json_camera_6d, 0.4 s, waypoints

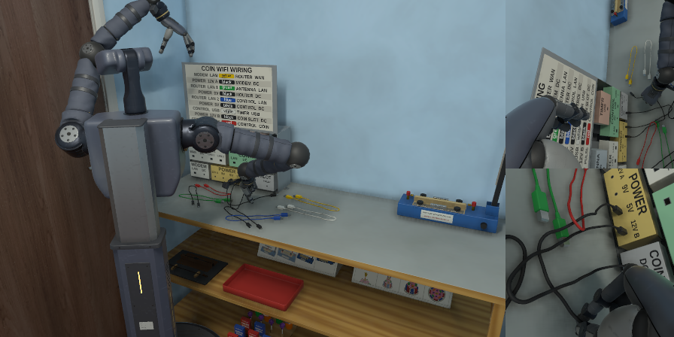R -6 145 1944, 35 83 43, -32 -33 89, 0, tips 17 43 124, 21 52 126, 6 45 63, -10 41 57, -22 41 51. L -308 -467 1713, -13 87 48, -98 -5 -18, 96, tips 15 12 123, 21 -106 124, 4 -106 125, -13 -107 122, -28 -104 102. Base. Camera 1599, -3 -94 -35
{"right": {"position": [-0.006, 0.145, 1.944], "rotation": [-0.878, 0.453, -0.154, -0.323, -0.325, 0.889], "gripper": 0.000, "thumb": [0.017, 0.043, 0.124], "index": [0.021, 0.052, 0.126], "middle": [0.006, 0.045, 0.063], "ring": [-0.010, 0.041, 0.057], "little": [-0.022, 0.041, 0.051]}, "left": {"position": [-0.308, -0.467, 1.713], "rotation": [0.125, 0.498, -0.858, -0.983, -0.055, -0.175], "gripper": 0.096, "thumb": [0.015, 0.012, 0.123], "index": [0.021, -0.106, 0.124], "middle": [0.004, -0.106, 0.125], "ring": [-0.013, -0.107, 0.122], "little": [-0.028, -0.104, 0.102]}, "base": [0.000, 0.000, 0.000]}

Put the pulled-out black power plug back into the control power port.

{"right": {"position": [-0.021, 0.157, 1.910], "rotation": [-0.878, 0.452, -0.155, -0.323, -0.323, 0.890], "gripper": 0.000, "thumb": [0.017, 0.057, 0.118], "index": [0.019, 0.036, 0.119], "middle": [0.006, 0.045, 0.063], "ring": [-0.010, 0.043, 0.056], "little": [-0.021, 0.042, 0.051]}, "left": {"position": [-0.308, -0.467, 1.712], "rotation": [0.125, 0.498, -0.858, -0.983, -0.055, -0.175], "gripper": 0.096, "thumb": [0.015, 0.012, 0.123], "index": [0.021, -0.106, 0.124], "middle": [0.004, -0.106, 0.125], "ring": [-0.013, -0.107, 0.122], "little": [-0.028, -0.104, 0.102]}, "base": [0.000, 0.000, 0.000]}
